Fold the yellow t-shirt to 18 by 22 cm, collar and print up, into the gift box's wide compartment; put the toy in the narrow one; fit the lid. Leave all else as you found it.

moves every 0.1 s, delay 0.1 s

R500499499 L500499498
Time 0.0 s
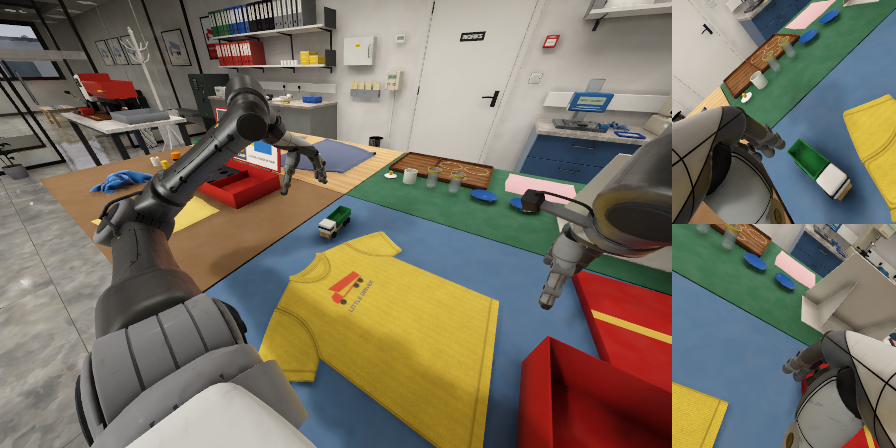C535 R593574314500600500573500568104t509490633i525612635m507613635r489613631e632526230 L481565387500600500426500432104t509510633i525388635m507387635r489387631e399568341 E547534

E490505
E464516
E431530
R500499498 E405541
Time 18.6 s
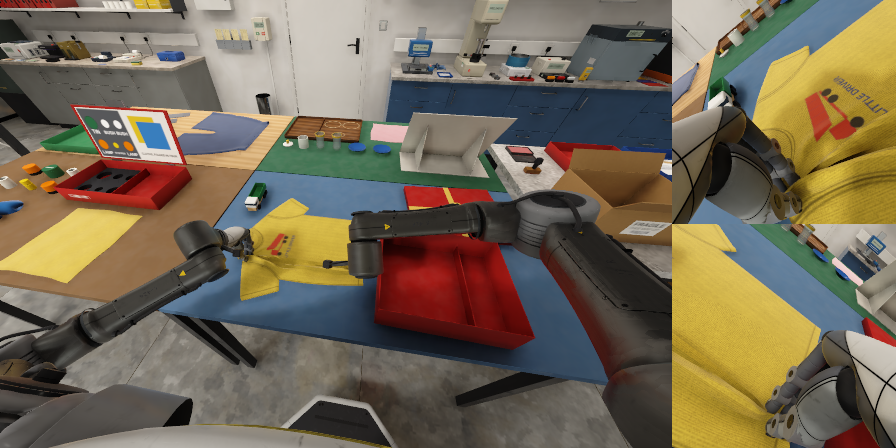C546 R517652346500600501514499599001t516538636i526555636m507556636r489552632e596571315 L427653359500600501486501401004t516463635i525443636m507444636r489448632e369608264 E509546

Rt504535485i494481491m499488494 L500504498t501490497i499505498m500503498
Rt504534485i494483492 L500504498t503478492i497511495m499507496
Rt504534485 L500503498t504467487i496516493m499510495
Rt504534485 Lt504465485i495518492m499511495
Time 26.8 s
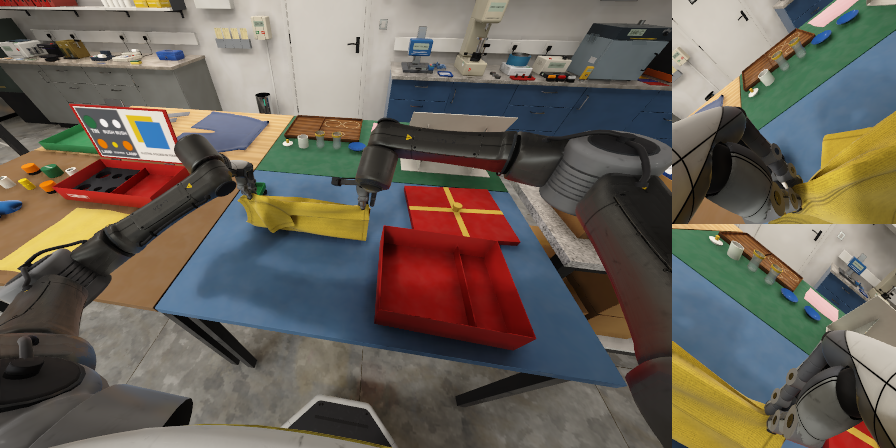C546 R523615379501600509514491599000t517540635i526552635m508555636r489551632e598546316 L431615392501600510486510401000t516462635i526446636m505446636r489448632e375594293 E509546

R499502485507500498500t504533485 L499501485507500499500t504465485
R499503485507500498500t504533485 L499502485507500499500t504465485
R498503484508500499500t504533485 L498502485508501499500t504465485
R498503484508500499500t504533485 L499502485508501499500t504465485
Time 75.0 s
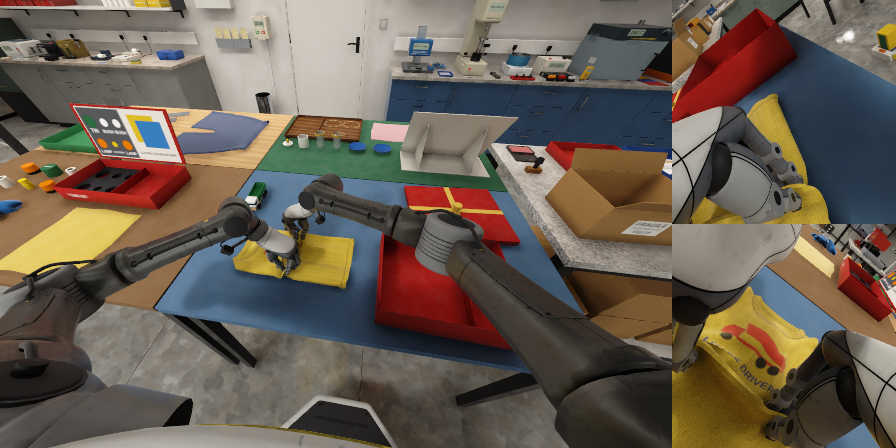C546 R468648376500600500401500514002t516535635i526552635m507555636r489553632e557585316 L463649343500600500401500514001t517461635i527446636m508442636r489447631e375597291 E509546

R498485500t504535485 L497484499t504466485
R496484500t504535485 L496484499499500500500t504466485
R495482500t504535485 L495483500t504466485
R494482500t504535486 L493482500t504466485
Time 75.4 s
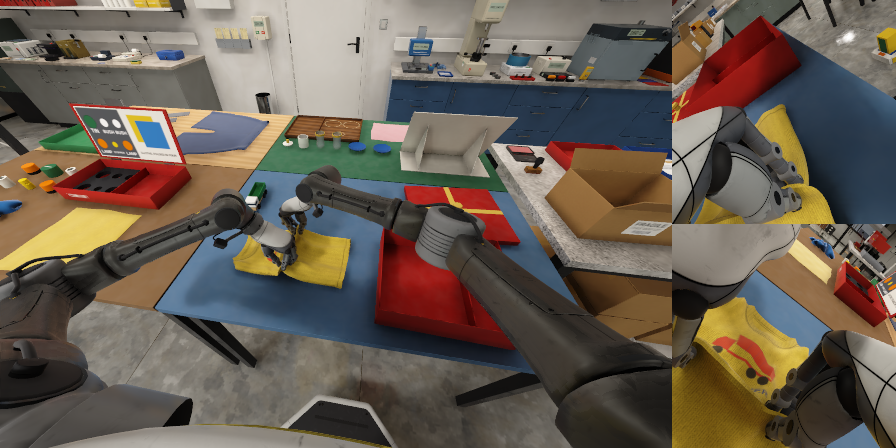C546 R466642377500600500401500514002t516535635i526552635m507555636r489553632e556582317 L461642343500600499401500514001t517461635i527446636m508442636r489447631e373593291 E509546

R493482499t504535486 L493482500t504466485
R492482499t504535485 L492483500t504466485
R491482500t504535485m498488494 L492483500t504466485
R491483500t504535485 L491483500t504466485
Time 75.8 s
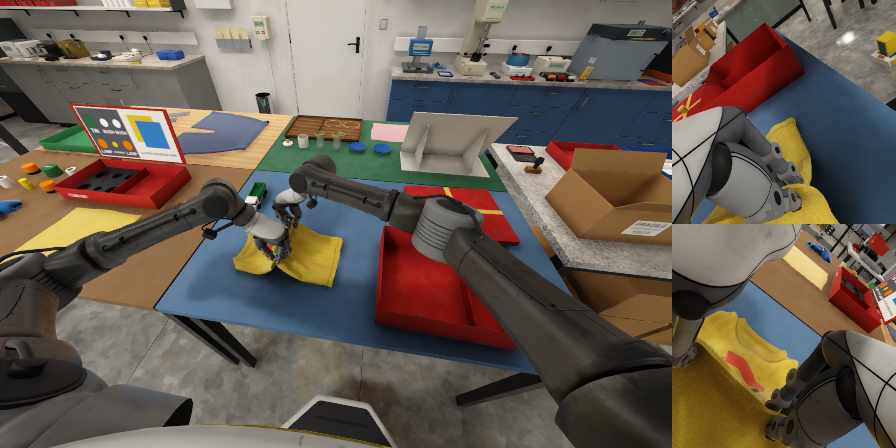C546 R462633378500600500401500514002t516535635i526552635m507555636r489553632e553577319 L457634344500600499401500514001t517461635i527446636m508442636r489447631e370586291 E509546

R491483499t504536485 L491483501t504466485
R492483499t504536485 L492483501t504466485
R492482500t504536485 L492483501t504466485
R491483500t504536485 L491483500t504466485
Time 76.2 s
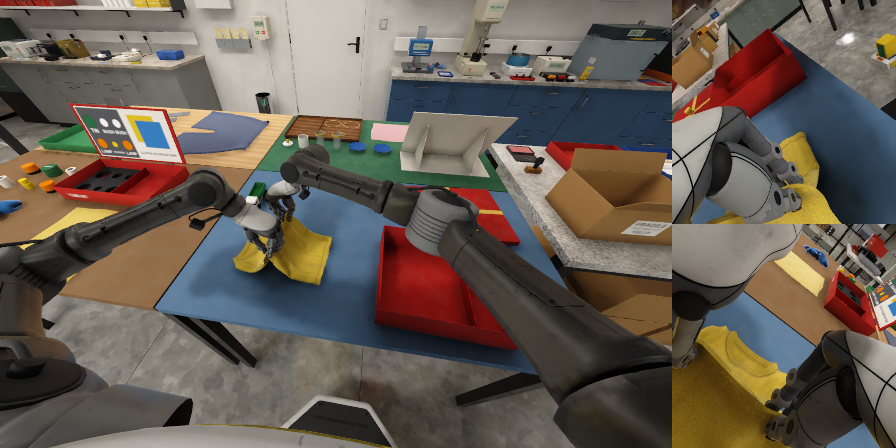C546 R459627378500600500401500514002t516535635i526552635m505555636r489553632e551574319 L454628345500600499401500514001t517461635i527446636m508442636r489447631e368582291 E509546

R490483500t504536485e485486501 L489484500t504466485
R490483500t504536485 L489483500t504466485
R490483500t504536485 L489483500t504466485
R490483500t504536485 L490483501t504466485
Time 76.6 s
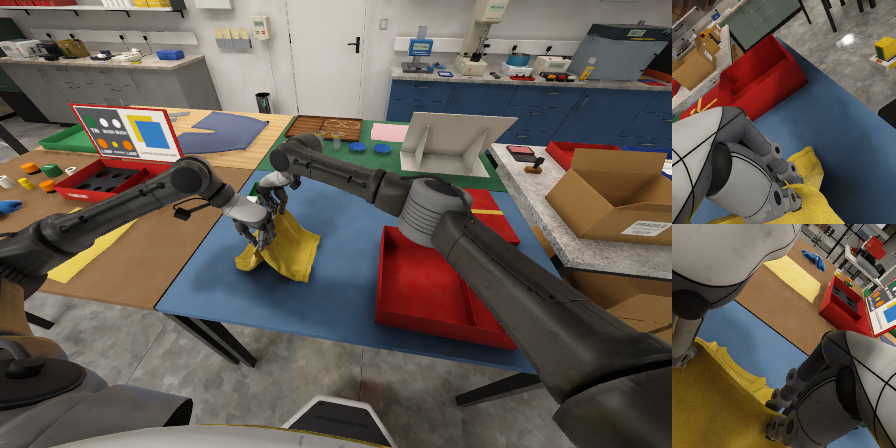C546 R454620379500600500401500514002t516535635i526552635m505555636r489553632e546569320 L449620345500600499401500514001t517461635i527446636m508442636r489447631e365577289 E509546

R490483499t504536485e484482500 L490484501t504466485
R492483499t504536485e487477501 L492483500t504466485
R495482500t504536485e488478501 L494483500t504466485
R497481499t504536485e492480500 L496482500t504466485
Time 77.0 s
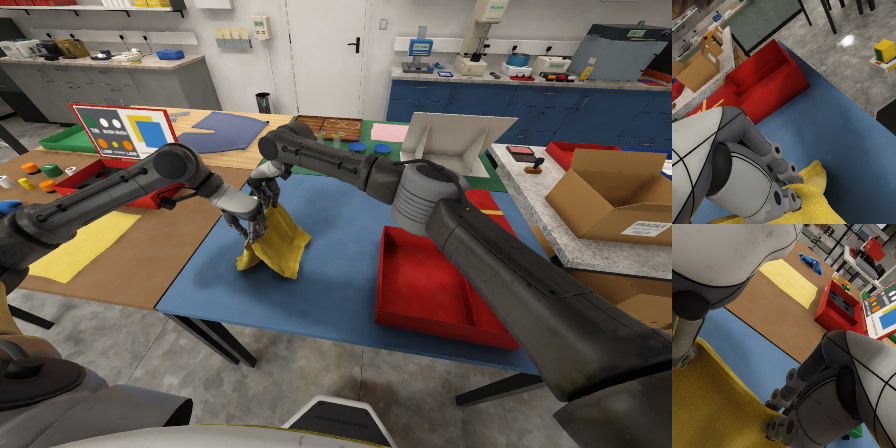C546 R449613380501600500401501514002t516535635i526552635m505555636r489553632e540559320 L444613346500600499401500514001t517461635i527446636m508442636r489447631e363571288 E509546

R499481499t504536485 L499481499t504466485
R501481498t504536485 L500482498t504466485
R502482497t504536485 L501483498t504466485
R502483498t504536485 L502483499t504466485
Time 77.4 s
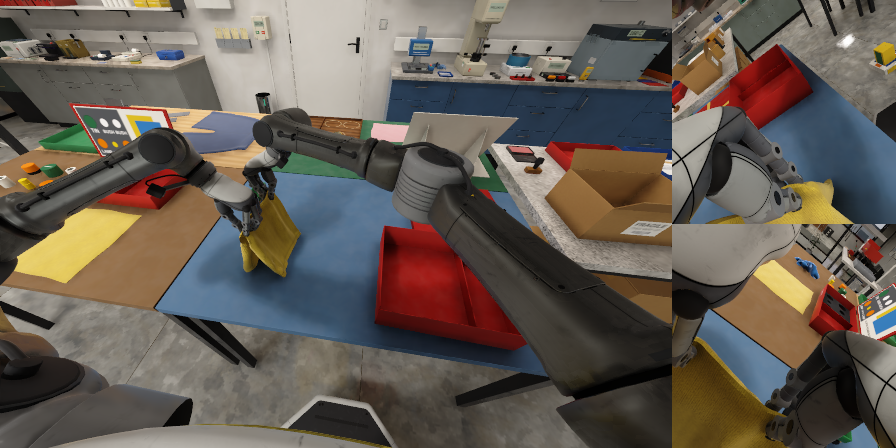C546 R449606380500600500401500514002t516535635i526552635m505555636r489553632e540554321 L443606346500600499401500514001t517461635i527446636m508442636r489447631e363568288 E509546

R502484498t504536485 L503484499t504466485
R503485498t504536485 L502486499t504466485
R503487498t504536485 L502488499t504466485
R503489498t504536485 L503489498t504466485
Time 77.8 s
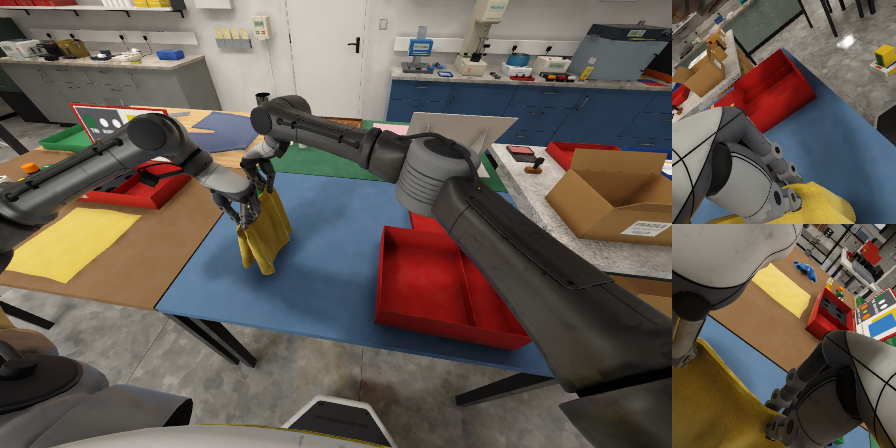C546 R449599380500600500401500514002t516535635i526552635m505555636r489553632e541551321 L444600346500600499401500514001t517461635i527446636m508442636r489447631e363565290 E509546

R503492498t504536485 L503491498t504466485
R503494498t504536485 L502493498t504466485
Rt504536485 Lt504466485
R501498498t504536485 Lt504466485
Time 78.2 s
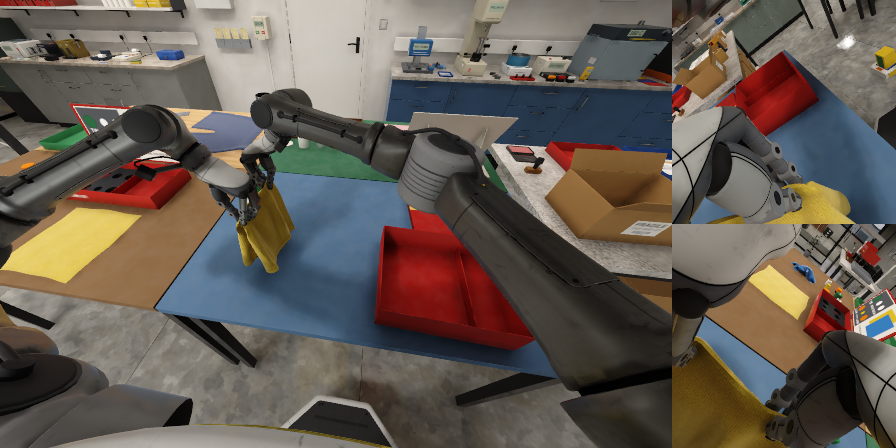C546 R450596380500600500401500514002t516535635i526552635m505555636r489553632e542549321 L445597346500600499401500514001t517461635i527446636m508442636r489447631e363564291 E509546

Rt504536485 L501499499t504466485
Rt504536485 Lt504466485
Rt504536485 Lt504466485
Rt504536485 Lt504466485
